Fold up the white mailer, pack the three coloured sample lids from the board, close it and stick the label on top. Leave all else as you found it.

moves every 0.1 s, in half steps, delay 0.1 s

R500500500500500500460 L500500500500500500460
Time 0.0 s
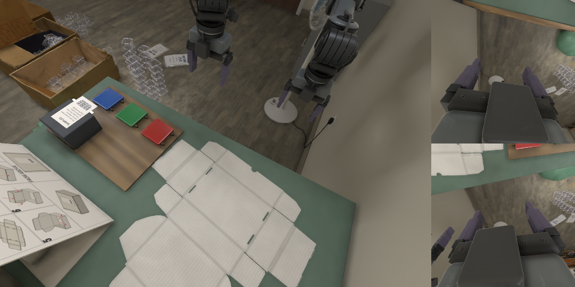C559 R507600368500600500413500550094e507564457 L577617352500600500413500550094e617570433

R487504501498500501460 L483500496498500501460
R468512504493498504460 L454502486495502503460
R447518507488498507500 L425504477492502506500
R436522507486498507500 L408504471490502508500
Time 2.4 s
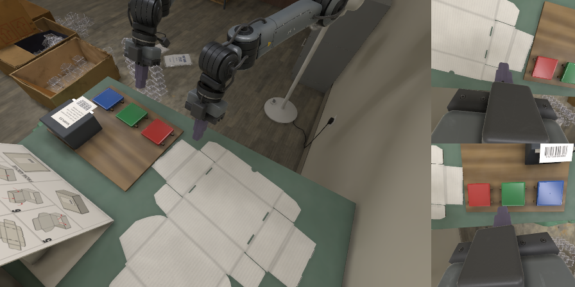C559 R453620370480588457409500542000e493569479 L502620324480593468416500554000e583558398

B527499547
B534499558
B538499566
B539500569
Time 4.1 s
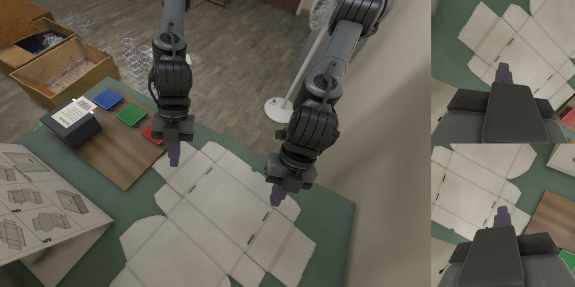C559 R487620304498588453400500503000e482569421 L550620281494593463402500517000e596558380

R500512500e500512500 L500512500e500512500
R500530500e500530500 L500528500e500530500
R500544500e500542500 L500544500e500542500
R500552500e498544500 L500552500e498542500
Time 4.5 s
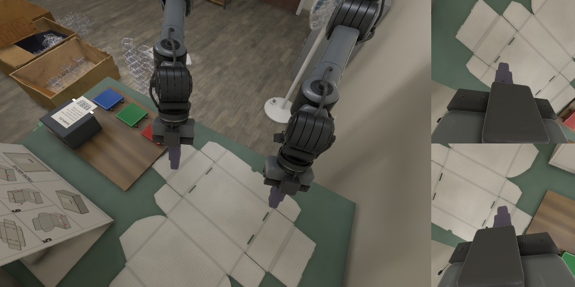C559 R487626304498588453400500503000e482574420 L550626281494593463402500517000e596564380

R500548500e498542500 L500548500e498542500
R500542500e500542500 L500542500e500542500
R500542500e502542500 L500542500e500542500
R500542500e500542500 L500542500e500542500
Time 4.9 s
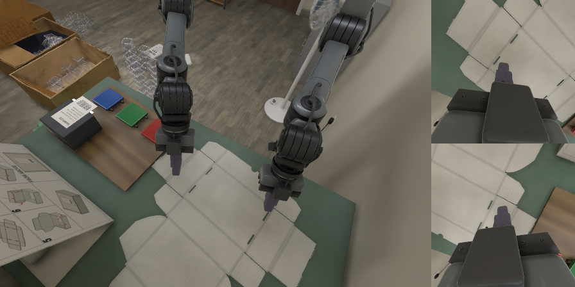C559 R487636304498588453400500503000e481584420 L550637281494593463402500517000e596573380

R500538502e500542500 L500536500e500542500
R500526500e502540500 L500526500e502540500
hold
hold
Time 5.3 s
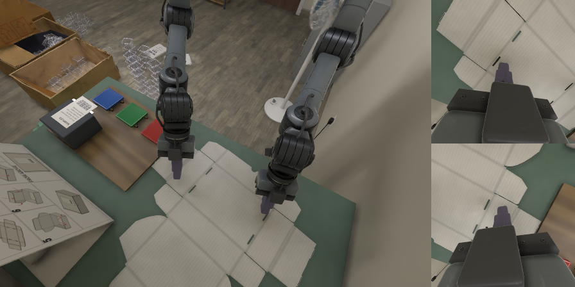C559 R487642304498588453400500503000e482591420 L550642281494593463402500517000e596581380

hold
hold
hold
R499524496 L497524495
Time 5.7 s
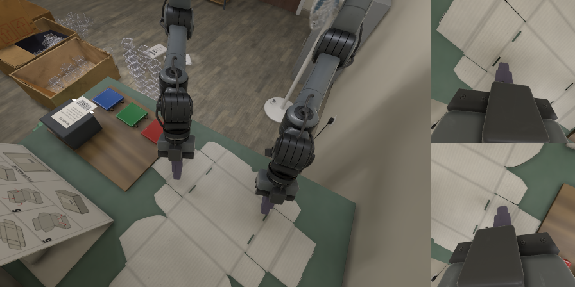C559 R487642304498588453400500503000e482591420 L550642281494593463402500517000e596580380

R496544491 L496546491
R498542493 L498542493
R500528498 L498528500
R500522500 L500520502
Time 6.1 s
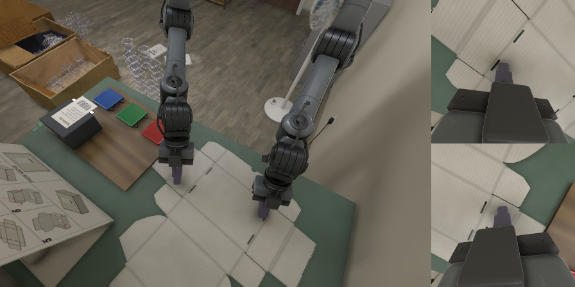C559 R487650303498588453400500503000e481590419 L549650280494593463401500517000e594578378

R500516500 L503518503
R506512491 L514516510
R513512483 L528518521
R516512477 L536518538
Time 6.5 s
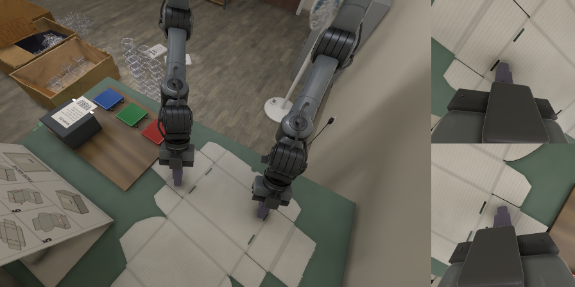C559 R487651301498588453400499504000e481590416 L550651280493592462402500517000e596580380

R517512482 L536520553
R519512480 L536520563
R522512477 L534520569
R527512476 L534520570
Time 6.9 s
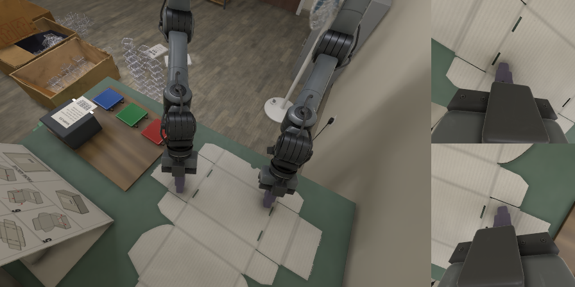C559 R490651295498588453400499504000e483589411 L556651290493592461402500517000e602586391

R528512478 L529520573
R530512481 L524520578504500499500
R529512485 L517520579
R528512488 L511520577
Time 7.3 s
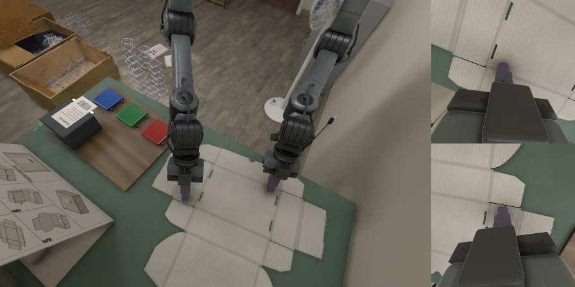C559 R495651290498588453400499503000e485587405 L560651303493592462401499517000e609590403

R524512494 L507520572
R523512498 L502520565
R521510499 L499516560
R514500503 L497504543
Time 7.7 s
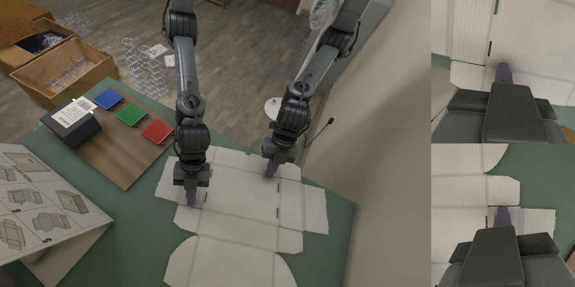C559 R498651287497588453400499504000e486586402 L560651313493592461401500517000e614592410

R506486508 L500490525
R498464510502506499500 L506468510502498499500
R494450515502510499500 L515452500500496500500
R488462540505514497500 L542462505502494500500
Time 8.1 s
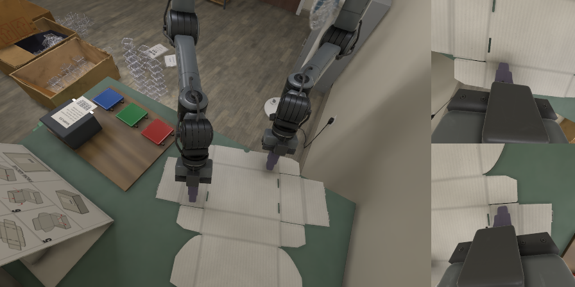C559 R499644290497589454400500507000e486587405 L562644316494592462401500516000e617592410

R479486573507516498500 L569484513502494500500
R477500591506518500500 L582498517500494500500
R476504593506516500500 L583502515500494500500
R475504589504516499500 L578502509
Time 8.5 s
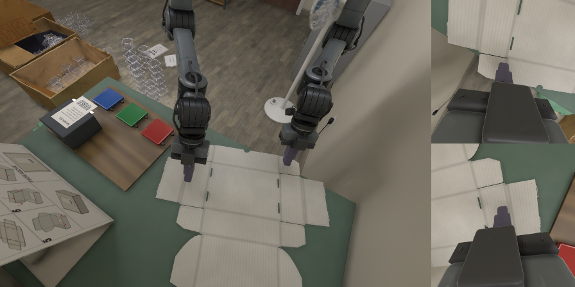C559 R494642308492591459402501520000e482591420 L578642320496593463401500511000e622592420

R475504589504516499500 L566504508500496500500
R477504581506516500500 L551504509500496500500
R480504569506514500500 L540502506
R484504556504510499500 L524502502500498498500
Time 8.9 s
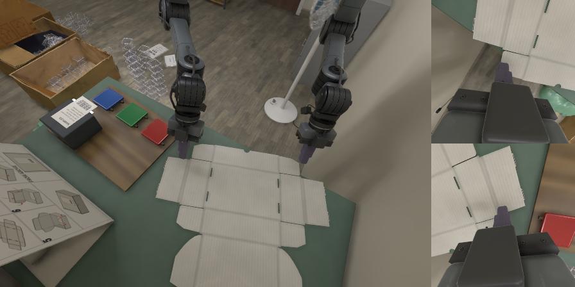C559 R488642325488592463405500531000e477591434 L590643322496593463400500509000e621592428

R489504543502506500500
R492502523502504500500
hold
hold
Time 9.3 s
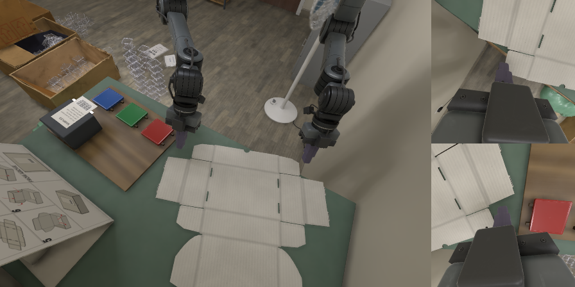C559 R487643331487593465406500534000e475591439 L591643322497593463400500508000e622592428

hold
R506500500500504500500 L504500484500504500500
R511500497500508500500 L508500469500508502500
R512500493500508500500 L507500463500508502500
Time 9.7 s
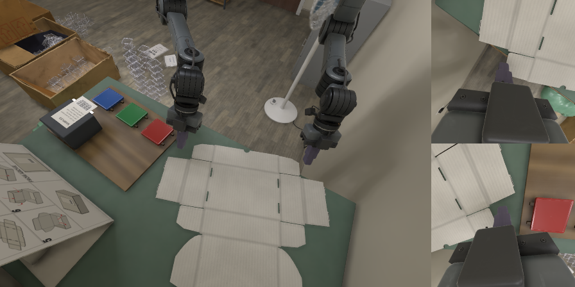C559 R488643331486593465407500537000e474590437 L592643318496593463401500511000e618592426

R512504495500508500500 L506504468500506500500
R511524499 L502522484
R508542500 L497540495500502500500
R508542502 L493540502
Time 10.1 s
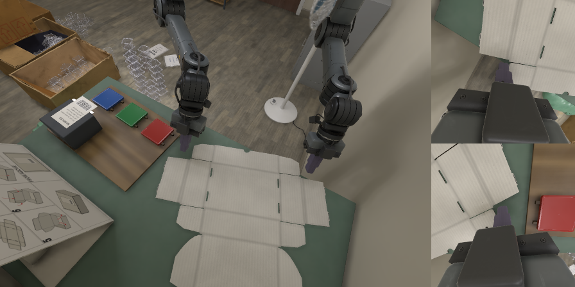C559 R490648330485593466408500540000e474591435 L593648314494593463401500514000e615592423

R510530501 L491530502
R513516497 L487516503
R516504496 L483504504
R513494497 L487494503
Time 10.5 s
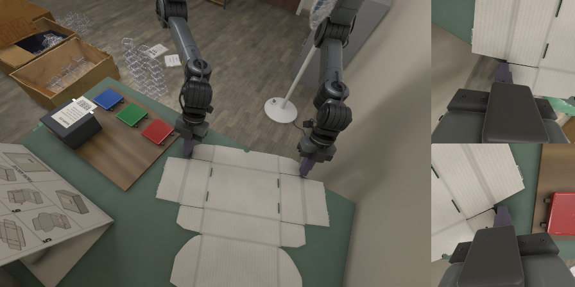C559 R492652330485593466408500540000e475591434 L590652315494593463401500514000e616592422

R511488499 L494486500
R511482497 L491482502
R513478497 L487480503
R517474496 L483476502
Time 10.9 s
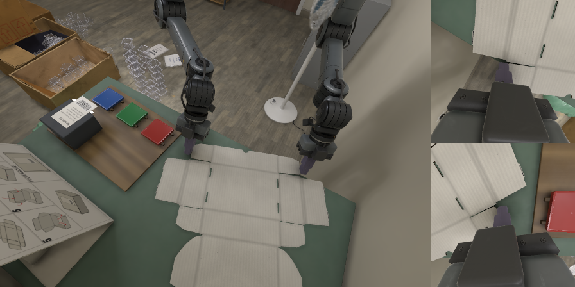C559 R493648330484593466408499540000e473590433 L590648315495593463401501514000e617592422

R521472497499498498500 L479474503
R526470494499490498500 L474470504
R533468494499482498500 L469470507
R541470492499478498500 L461474507
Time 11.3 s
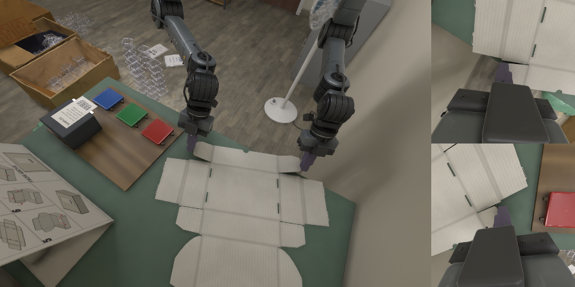C559 R496642329486593465406499534000e471590432 L586641315496593463401501514000e619592421

R548476489499478498500 L454480509
R559488488499480496500 L444490510
R565502488499482496500 L437502511
R565506488500484498500 L442504510
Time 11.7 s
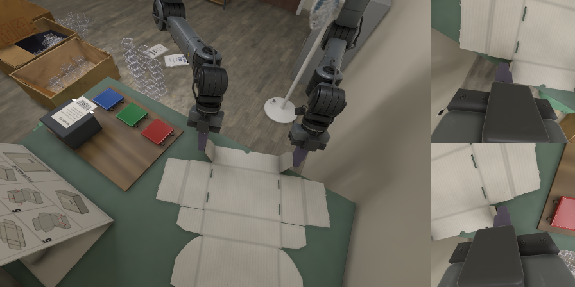C559 R508638327492593463402500520000e474591429 L576638317495593463401500514000e621592417

R561512489500488500500 L440512509
R552526490 L446526509
R543536494 L457538508
R532540496 L469540507
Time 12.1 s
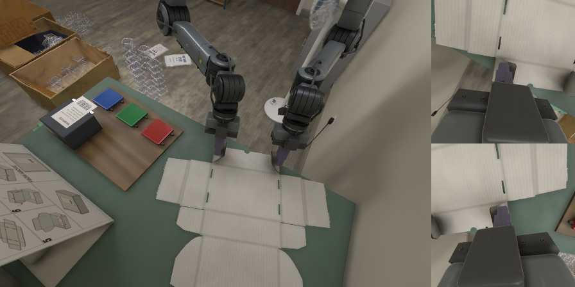C559 R519643325494593463401500515000e478591423 L564643318495593463401500514000e619592412

R521538497 L480538505500500500500
R513532499 L489532503
R506524501 L493524502
R502514500 L498514501
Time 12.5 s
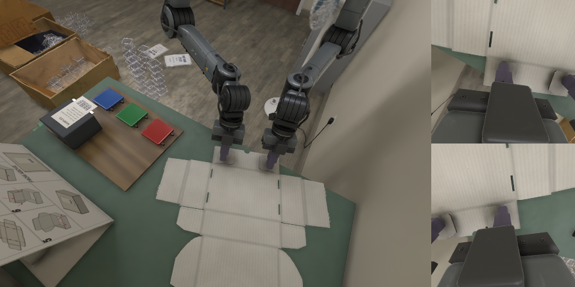C559 R523650325494593463401500515000e480591422 L561649319495593463401500514000e617592411

R500506502 L498510501
R497484503 L501486502
R489458503 L510460501
R468446504 L531448493
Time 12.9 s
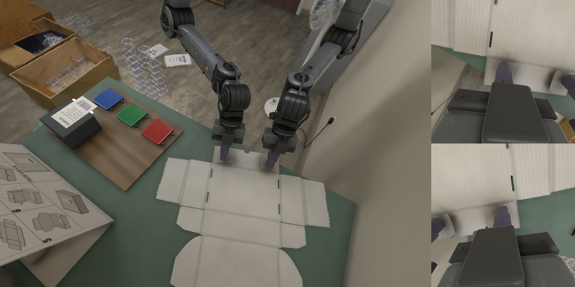C559 R521646325494593463401500515000e479591422 L562645319495593463401500514000e619592411

R449452508 L550454490
R433474512 L565474490
R431494513 L568494491
R457502508 L545502495
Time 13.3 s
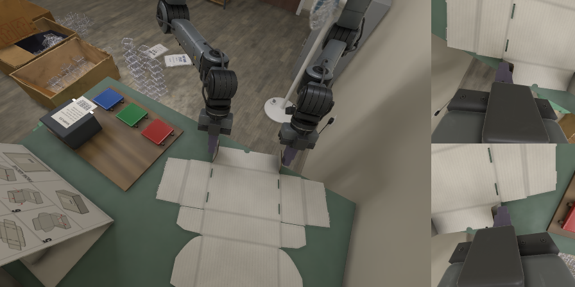C559 R508639327494593463401500515000e476591430 L575639317494593463401500514000e620592417

L515500498
hold
hold
hold
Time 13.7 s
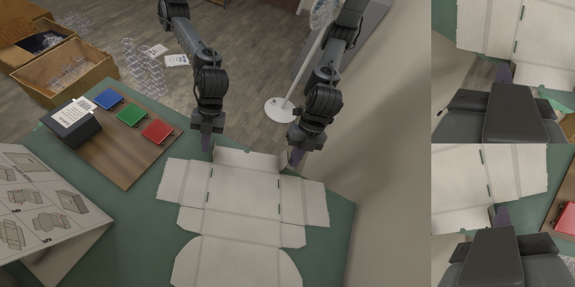C559 R507639327494593463401500515000e477591431 L577639317494593463401500515000e620592418

hold
R466500479498500500500 L526500471497500497500
R434500459496500501500 L550500441495500495500
R431502439494500500500 L550502418493502494500
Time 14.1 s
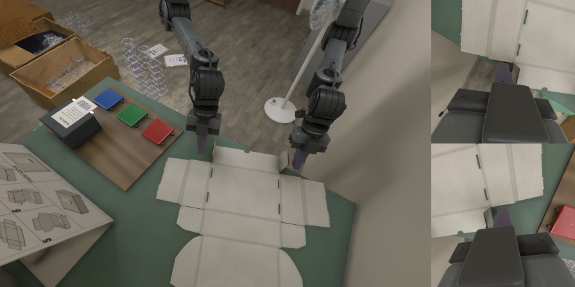C559 R500639323494592462401500515000e479592431 L583639311497592461401502514000e619592415

R439504425494500500500 L538504408493500494500
R452506413496500501500 L521504402493500494500
R466506405494500500500 L505504398493500494500
R473506402493500502500 L495506398493500494500
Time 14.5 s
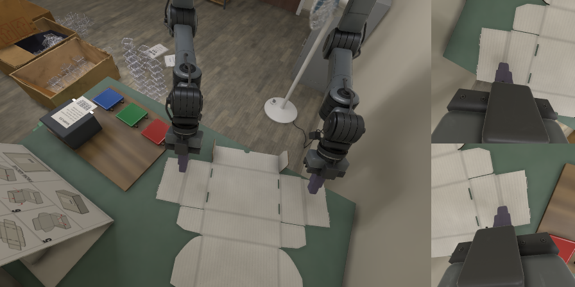C559 R489641304494591458401500515000e485591418 L588641289500590457401507515000e616590399

R475506405495500503500 L492506403493500494500
R477506412496500501500 L492506411493500494500
R482504423494500500500 L493504420495500495500
R484504440 L493504436495500497500
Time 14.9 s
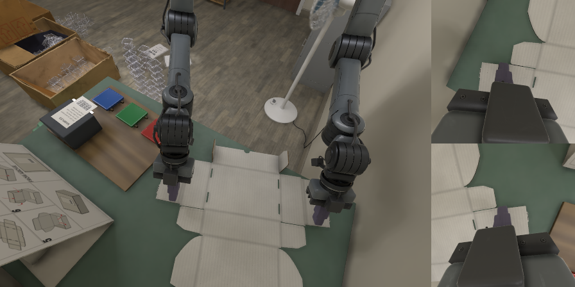C559 R485642285493589455401500515000e485585400 L587642269504588453402512514000e612583381

R487504455 L493504453
R494502476 L498504477499500498500
hold
R501502502
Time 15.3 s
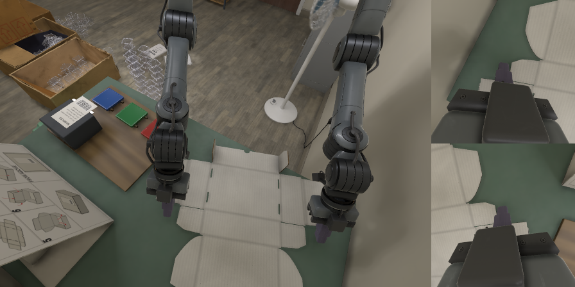C559 R483643278493589454401500515000e485582394 L586642263506587452402514514000e609579374

hold
hold
hold
R500522498 L496522501500500502500
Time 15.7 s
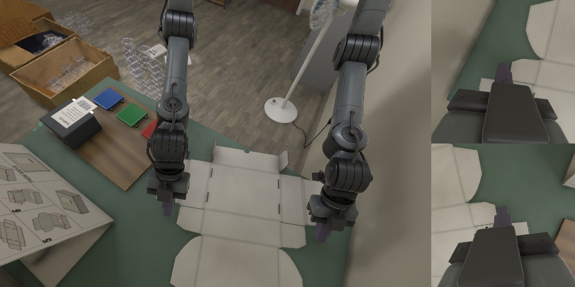C559 R483643278493588454401500515000e485582394 L586642263506587452402514514000e609579375

R503544497 L492544500
R507542498 L492542500501500504500
R509528498 L492528500502500509500
R513516497 L489516501503500513500
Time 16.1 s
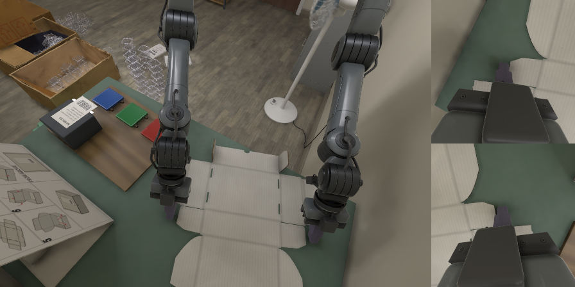C559 R484651278493589454401500515000e486581391 L584651263502588452402510514000e607578373

R516504496498500500500 L485506502502500517500
R513496497 L485496502501500513500
R506488500 L487490503500500506500
R506482500 L487482501501502504500
